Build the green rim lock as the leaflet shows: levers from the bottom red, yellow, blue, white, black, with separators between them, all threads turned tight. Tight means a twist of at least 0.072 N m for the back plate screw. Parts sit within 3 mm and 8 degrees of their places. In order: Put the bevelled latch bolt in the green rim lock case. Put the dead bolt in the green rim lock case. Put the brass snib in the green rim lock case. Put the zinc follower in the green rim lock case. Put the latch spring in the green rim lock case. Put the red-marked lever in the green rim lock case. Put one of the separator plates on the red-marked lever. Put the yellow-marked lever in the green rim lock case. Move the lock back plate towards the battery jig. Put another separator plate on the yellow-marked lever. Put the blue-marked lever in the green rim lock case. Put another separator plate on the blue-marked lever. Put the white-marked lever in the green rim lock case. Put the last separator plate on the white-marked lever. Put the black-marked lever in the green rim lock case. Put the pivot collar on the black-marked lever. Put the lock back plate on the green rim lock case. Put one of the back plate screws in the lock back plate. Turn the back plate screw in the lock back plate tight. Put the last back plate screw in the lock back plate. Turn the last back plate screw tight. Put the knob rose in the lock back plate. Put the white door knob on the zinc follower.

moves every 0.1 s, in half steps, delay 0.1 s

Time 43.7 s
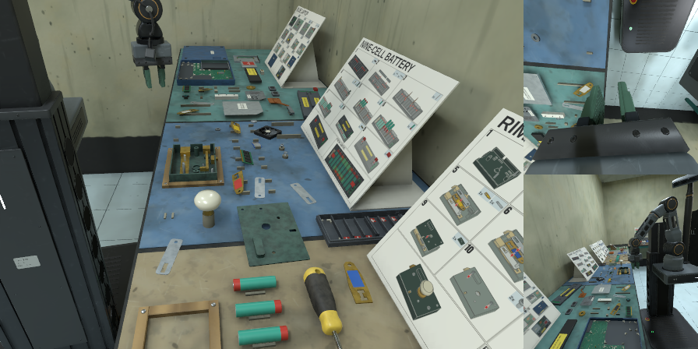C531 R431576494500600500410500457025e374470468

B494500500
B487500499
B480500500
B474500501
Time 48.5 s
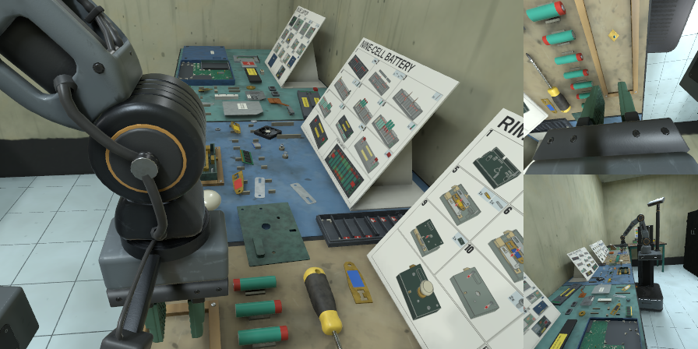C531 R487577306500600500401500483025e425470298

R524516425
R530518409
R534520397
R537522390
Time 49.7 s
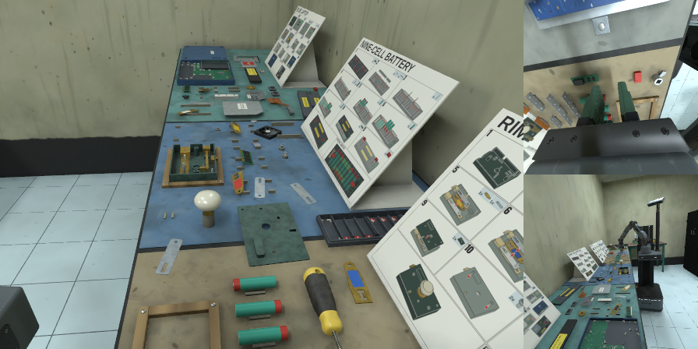C531 R509590240500600500402500482025e451484273

R526516424
R517510447
R511506466
R505504487
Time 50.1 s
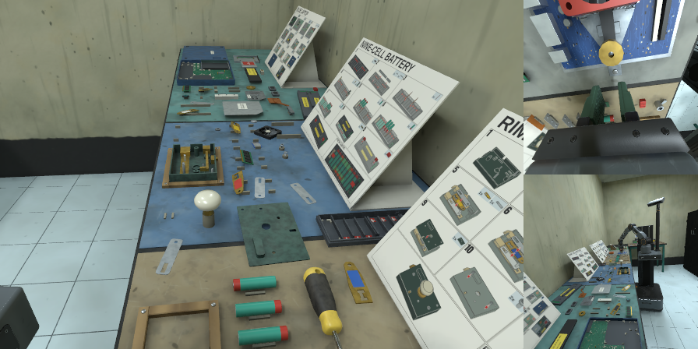C531 R513593225500600501402500482025e457493263

R502500496
hold
R500500500
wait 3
R488500511500490500500
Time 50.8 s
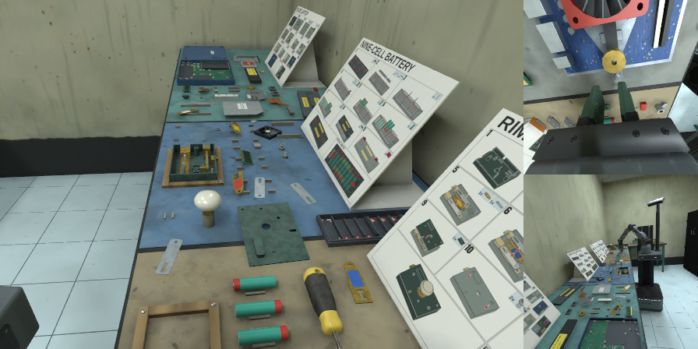C531 R514594224500600500402500481025e457494262

R475500520500480500500
R463498530499464498500
R454498536500450500500
R453498537500442500500
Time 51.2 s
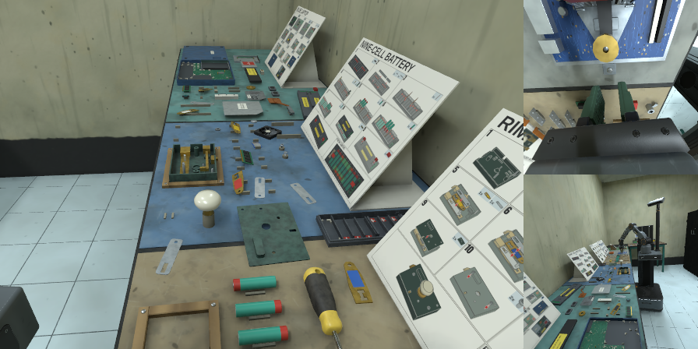C531 R509594228500600500406500466025e454490265

R455500533500440500500
R456500535500440500500
R454500536500440500500
R453500537501442502500
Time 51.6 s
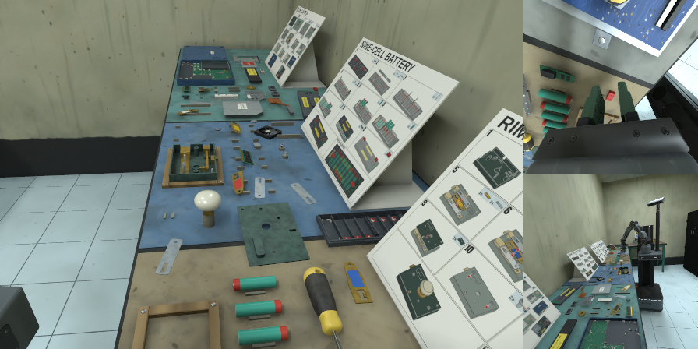C531 R499594236501600500431500428025e448484269

R453500534499448503500
R461500529500462500500
R475498520500478500500
R487500509
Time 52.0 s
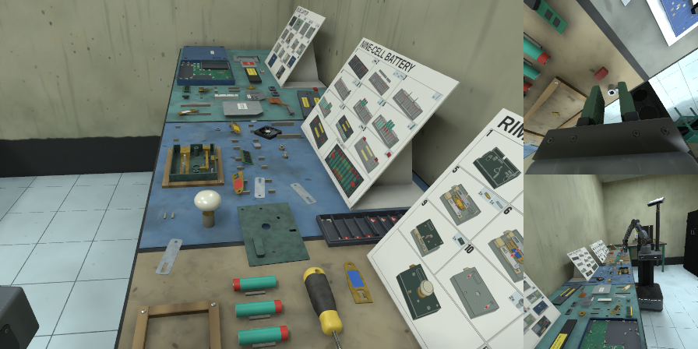C531 R489594244501600500463500407025e443479273

R495500503
hold
R500500500500500500500
hold
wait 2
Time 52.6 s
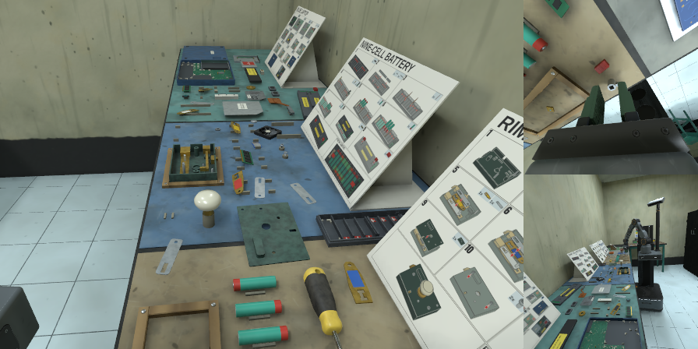C531 R487594245500600500467500406025e442478274

R495506503500490500500
R489514505500480500500
R485520506500476500500
R485522506500474500500
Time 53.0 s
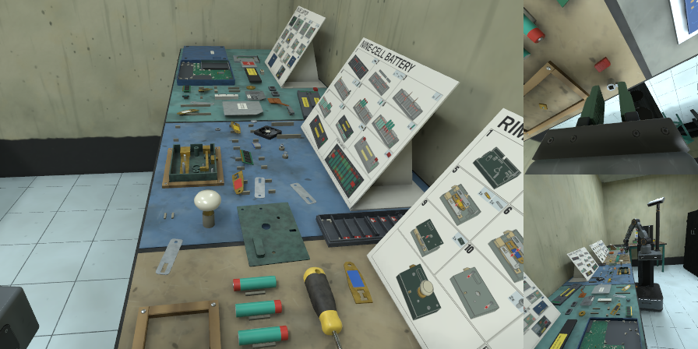C531 R485596246500600500477500403025e442479274

R492524506500484500500
R497526502
R500524500
R500522500
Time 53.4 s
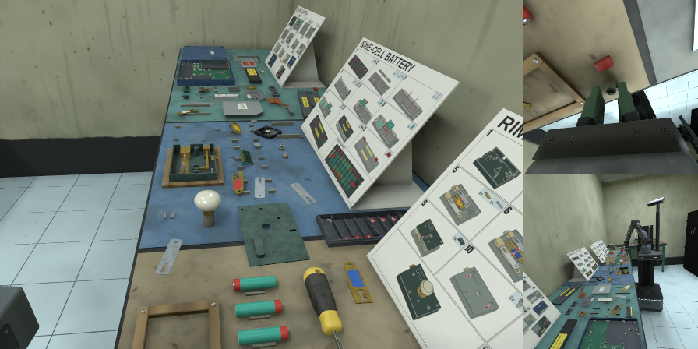C531 R484601246500600500486500401025e444480272

hold
R500504500
R500500500
hold
R500500500500500500475
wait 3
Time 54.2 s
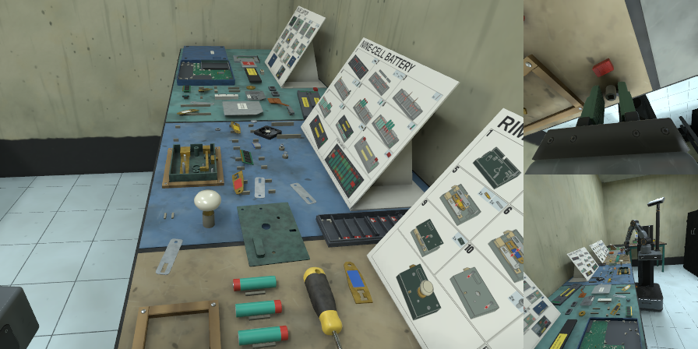C531 R484604246500600500486500401025e446482271

hold
hold
hold
hold
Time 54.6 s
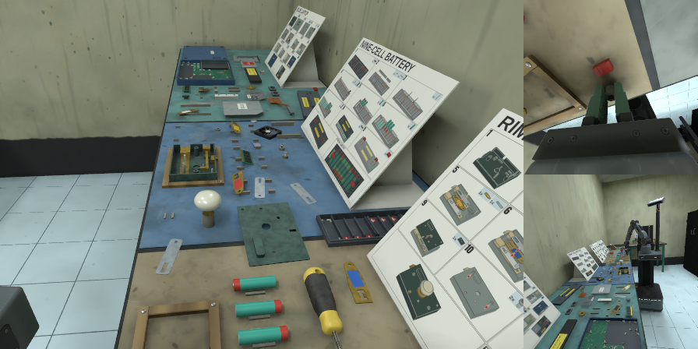C531 R484604246500600500486500401014e446482271

R500484500
R500466500500498500500
R501446502500494500500
R502428506500490500500
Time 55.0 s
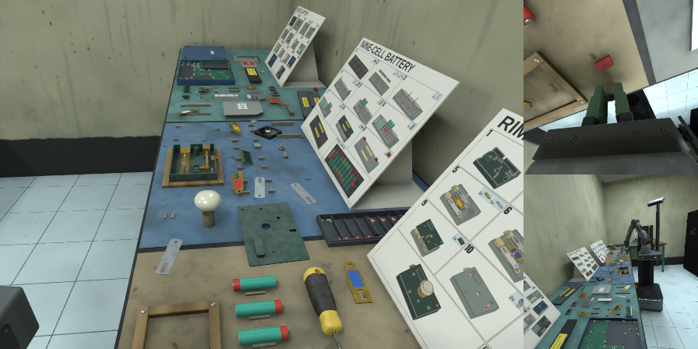C531 R484599246500600500487500401014e444480272

R505414528500484500500
R509414556501480502500
R517442585501476502500
R521474609501474502500
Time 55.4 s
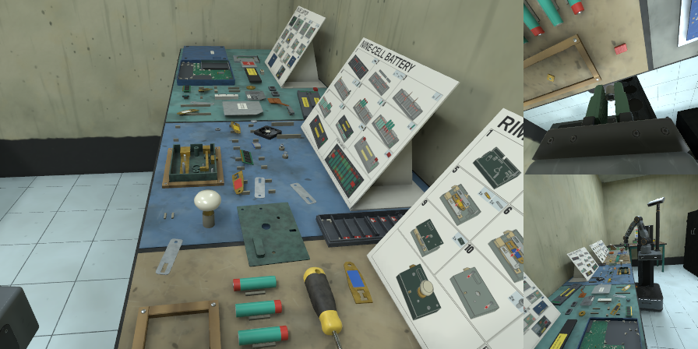C531 R485581255500600499500499400014e432473282

R523494622502470499500
R523498622502468499500
R520500622503468501500
R519502625503466501500
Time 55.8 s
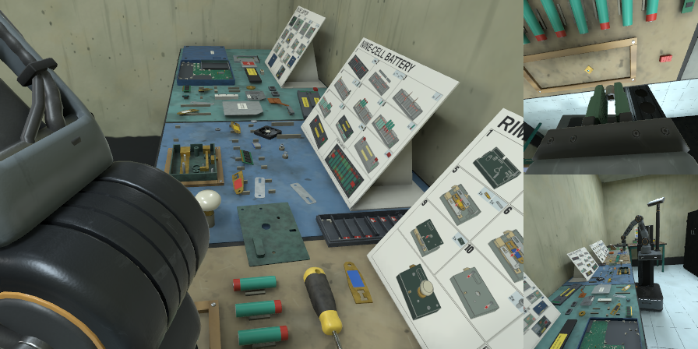C531 R490579281500600499523499403014e429471291

R514502624502464499500
R505502625502462499500
R493502625502462499500
R485502624501462502500
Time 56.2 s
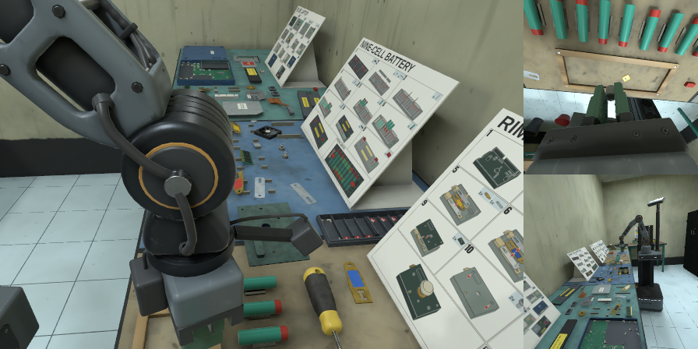C531 R492579309500600499549499413014e431471298

R479502623501460502500
R479502623503460501500
R477500622503460501500
R477500622503460501500
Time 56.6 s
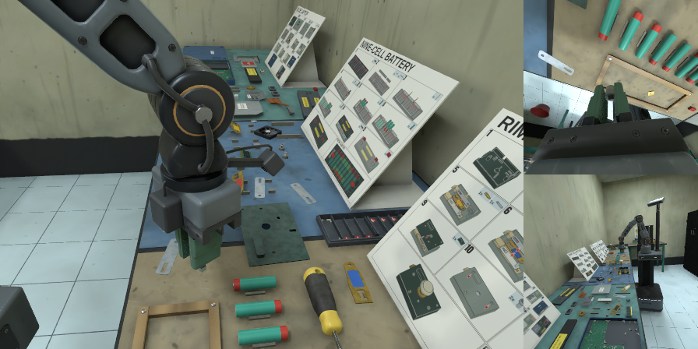C531 R487579335500600499573500431014e431472306

R478502624502460499500
R477504622500462500500
R477502622501462502500
R476502625501460502500
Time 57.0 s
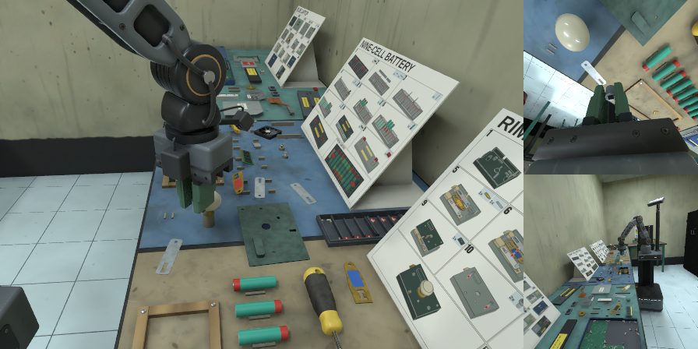C531 R482579362500600499590499456014e433475317

R477502622503462501500
R475502623503464501500
R476504625500466500500
R476504625500468500500
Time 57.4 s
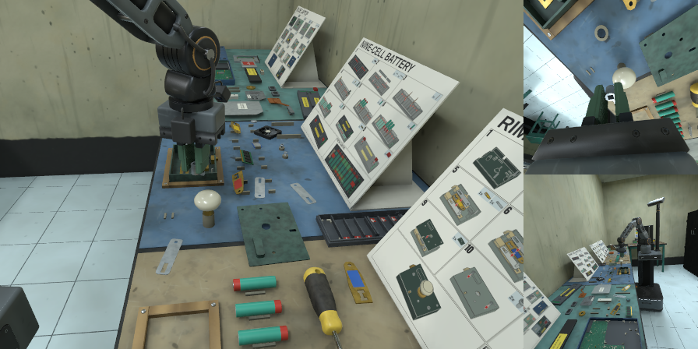C531 R476578389500600500599500483014e435481330

R476504625503468501500
R477504619503470501500
R477514622502474499500
R477528615502476499500
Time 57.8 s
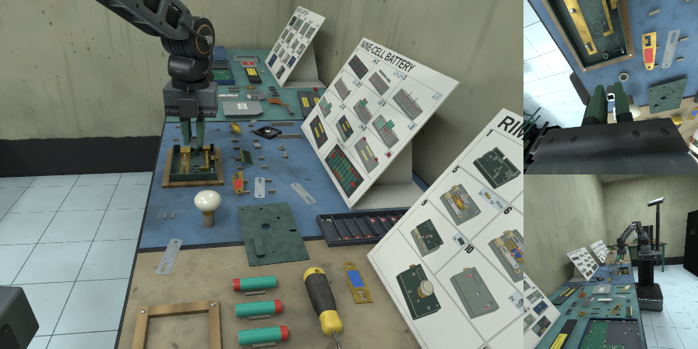C531 R471579416500600500600500506014e436492346

R484552586501480502500
R492568552501484502500
R496560527502490499500
R497540509502494499500
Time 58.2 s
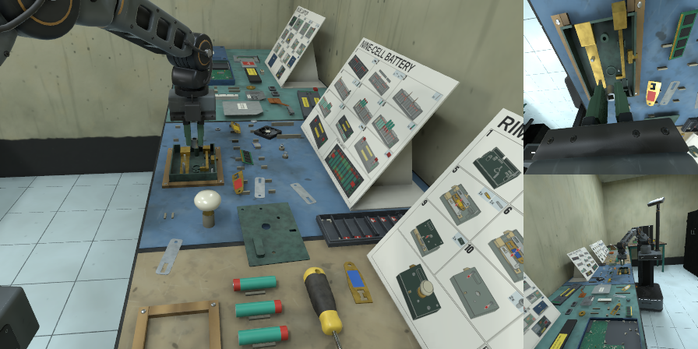C531 R468590432499600499598501520014e437510359

R498520501
hold
hold
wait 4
R503504498500502500500
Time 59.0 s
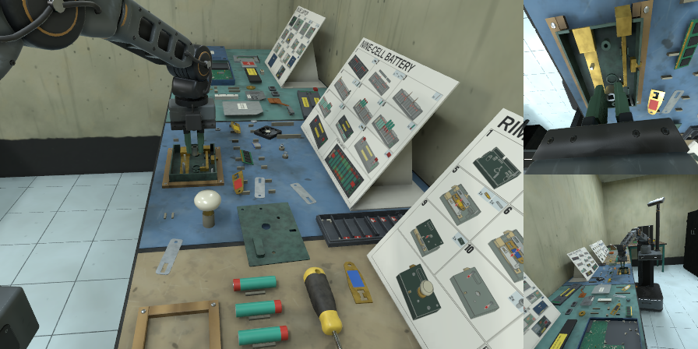C531 R468594433500600500598500522014e437513360

R504508495500506500500
R504508495
R502504499
R500506500
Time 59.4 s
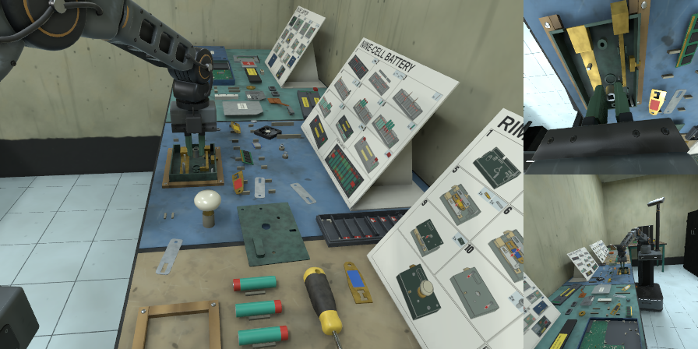C531 R468595432500600500598500519014e437513360

R500506500
R500508500
R500510500
R500512500
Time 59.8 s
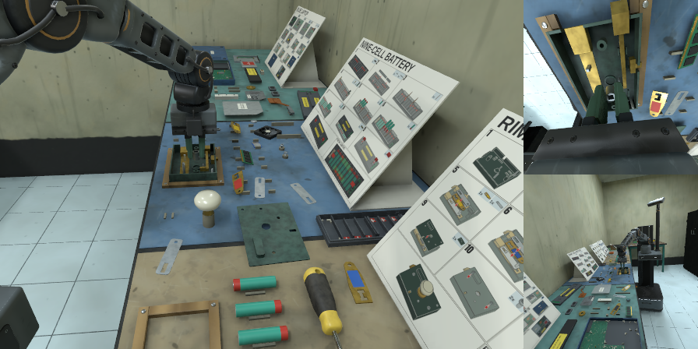C531 R468597432500600500598500519014e437513361

R500514500
R500516500
R500516500
R500516500
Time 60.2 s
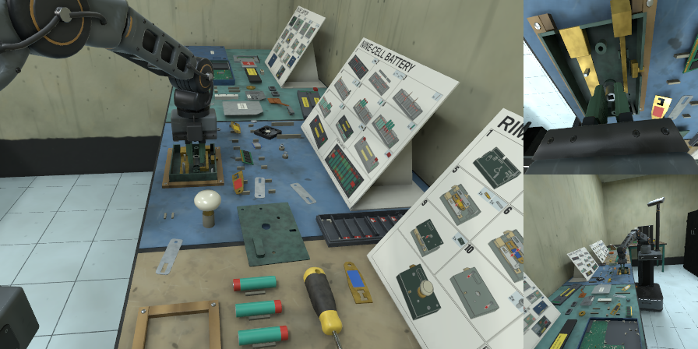C531 R468600432500600500598500519014e438515361

R500514500
R500510500
hold
hold
R499502498499500506500
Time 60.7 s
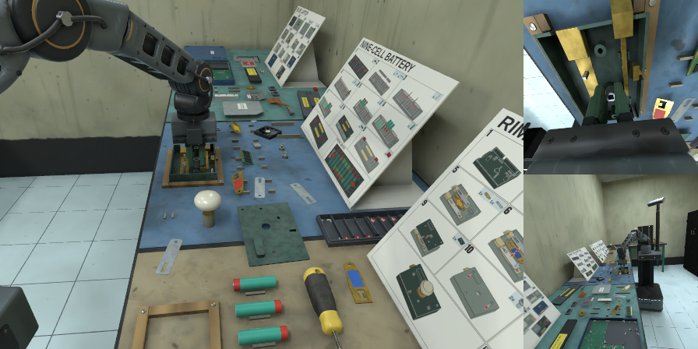C531 R468601432500600500598500519014e438516362

R499496498498500508500
R499496498500500510500
R498500501498500508500
R500504500499500506500
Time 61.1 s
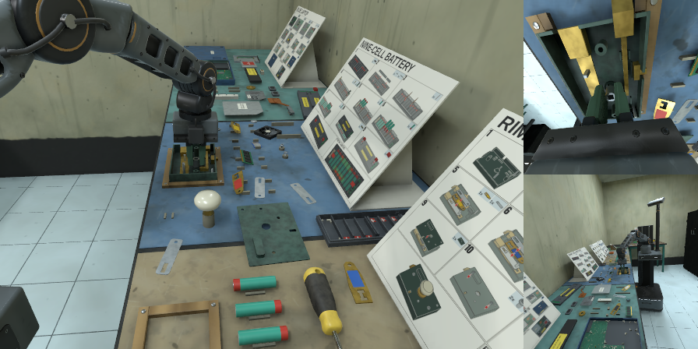C531 R468601432495600500598505519014e439517362

R500506500
hold
R502508499
R503508501
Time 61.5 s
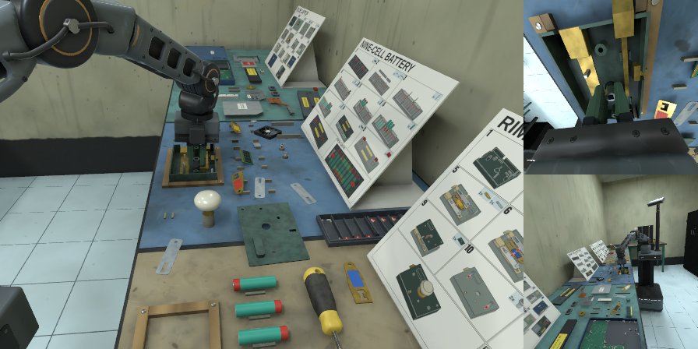C531 R468601432493600499598507519014e439518362

R504508499
R504508499499500498500
R504508499501500497500
R503508501502500496500
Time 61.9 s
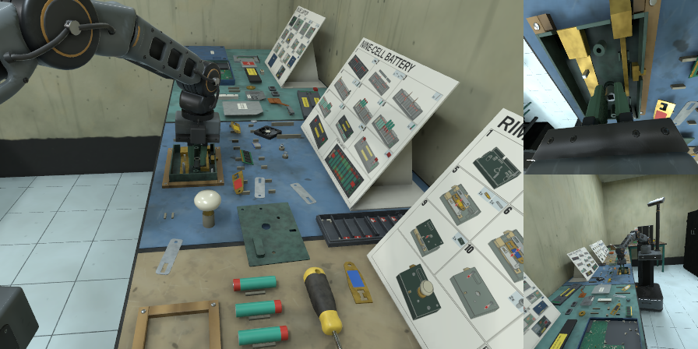C531 R469601432494600499598506519014e440518362

R500508500501500494500
R499508498500500493500
R497504499500500493500
R497504499
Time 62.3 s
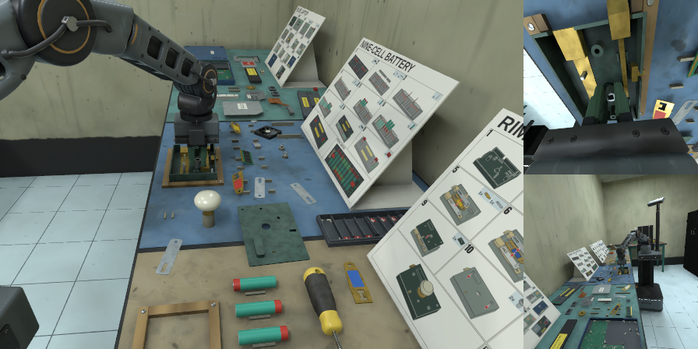C531 R469602432498600500598502519014e439517362

R497506499
R497506499500500500500
hold
hold
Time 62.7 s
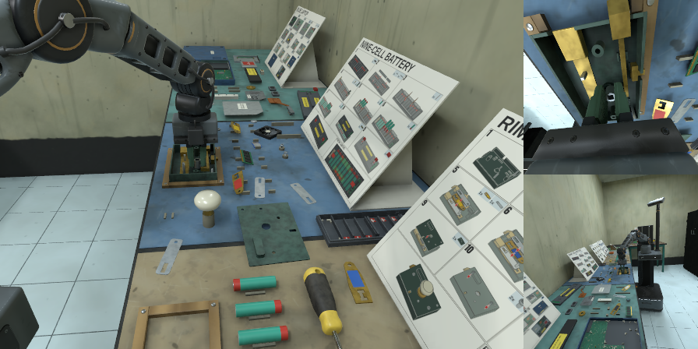C531 R469602432500600500598500519014e438516362

R497500499499500496500
R498494501500500493500
R500494500502498492500
R500498500502500492500
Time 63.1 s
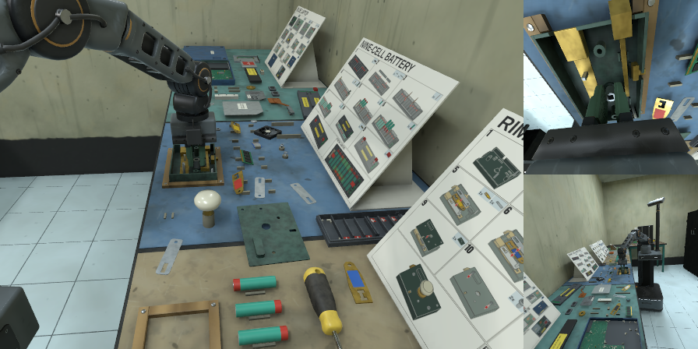C531 R468601432503600501598497519014e437515362

R501504502501500494500
R500506500
hold
R497502499
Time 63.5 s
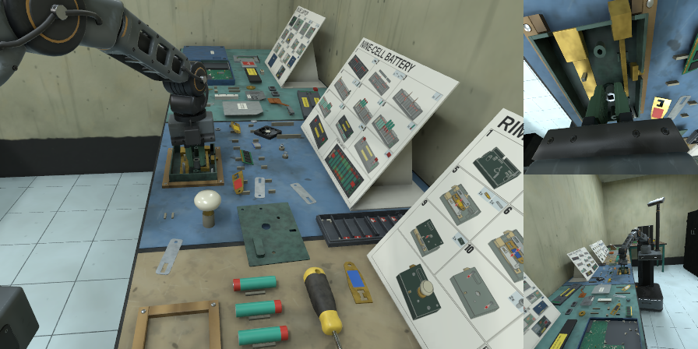C531 R468602432507600501598493519014e436514362

R496502501
hold
R497502499
R497500499499500503500
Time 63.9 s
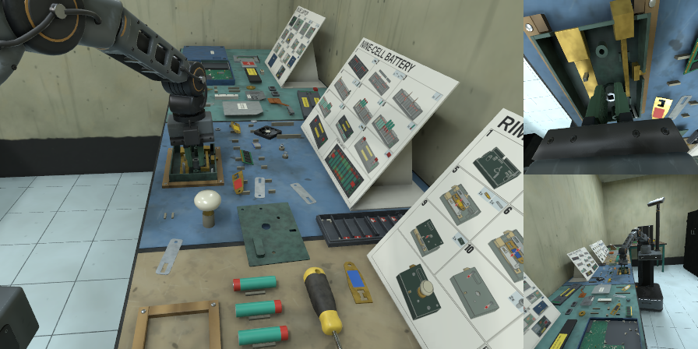C531 R468602432507600501598493519014e436514362

R497498499499500506500
R500500500500500507500
R500502500498500508500
R503502501498500508500
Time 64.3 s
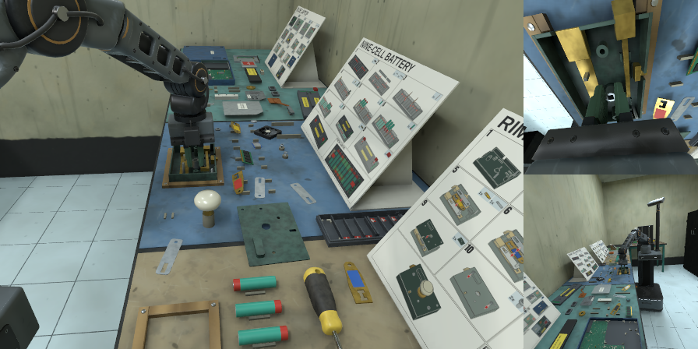C531 R468602432503600501598496519014e437515362

R503502501
R503502501
hold
hold
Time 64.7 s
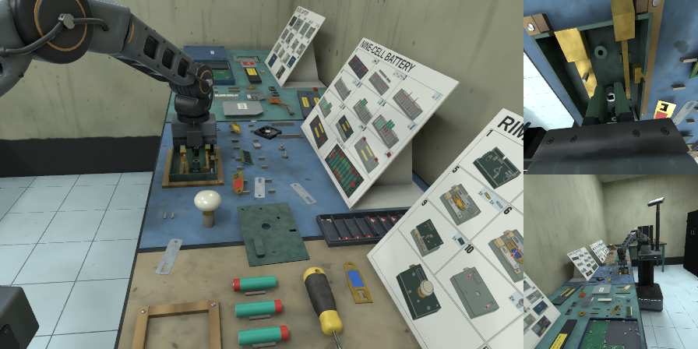C531 R468603432500600500598500519014e438517362

R502500499500500500510
R502500499500500500506
hold
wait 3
R498498501
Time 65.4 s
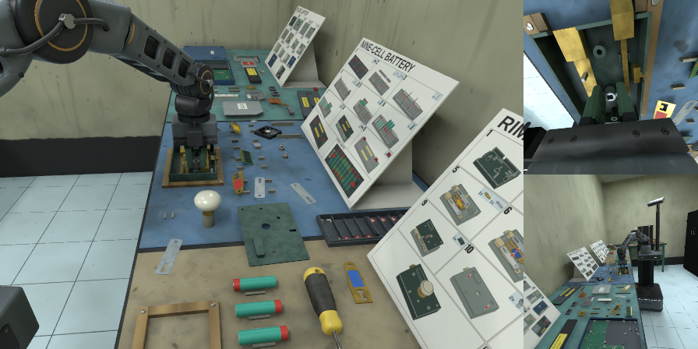C531 R468603432500600500598500519020e438517362

R498490501
R500478500
R500466500
R500460500
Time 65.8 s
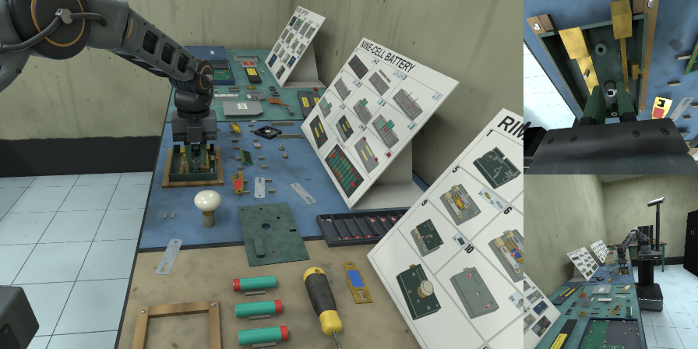C531 R468599432500600500598500519020e438515361

R500466500
R500476500
hold
hold
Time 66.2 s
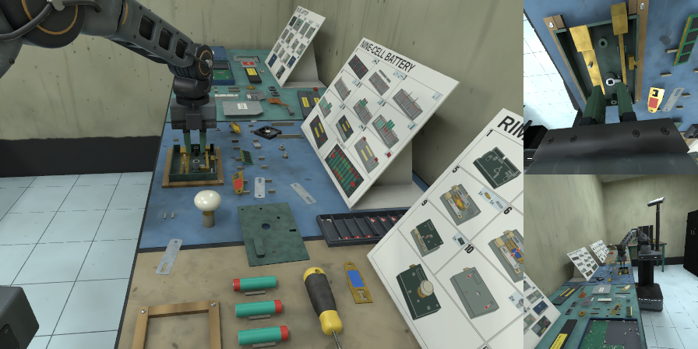C531 R468593432500600500598500519020e437512360

R500500500
hold
R502498499
R508498497501492497500
R514496493501482494500
R521492488500466493500
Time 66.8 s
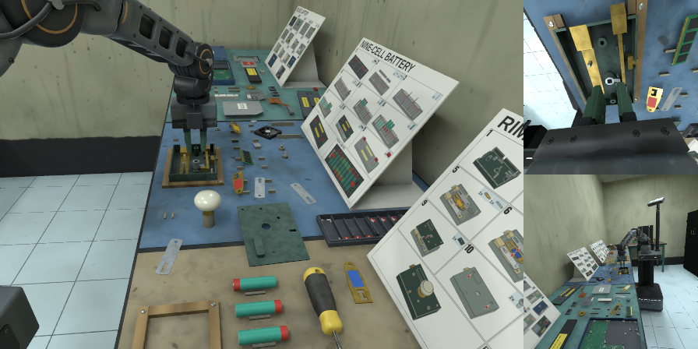C531 R469592432500600500598500522020e437512360

R524490486500454490500
R525488488499448488500
R525488488498446487500
R524490489498444487500
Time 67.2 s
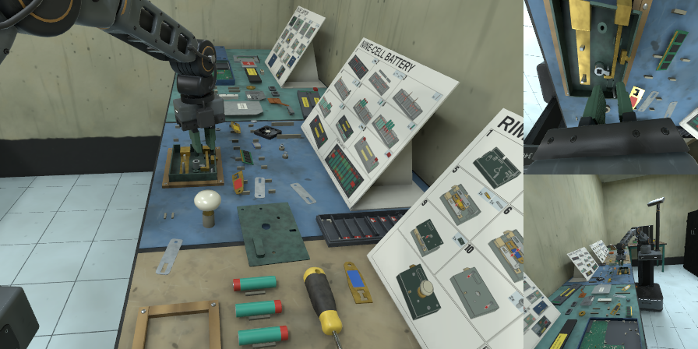C531 R474590429507600502585493552020e438508358

R523490487495444486500
R523492487493446486500
R522492490493446486500
R522492490493446486500
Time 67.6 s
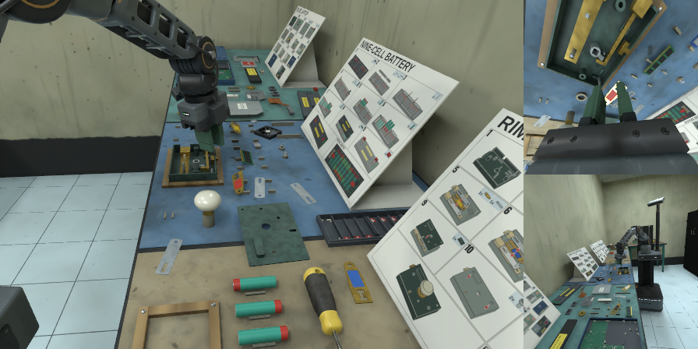C531 R479588427517599504554488583020e438505355

R524490489491446487500
R524488489490446485500
R525490488489446483500
R525488488487450485500
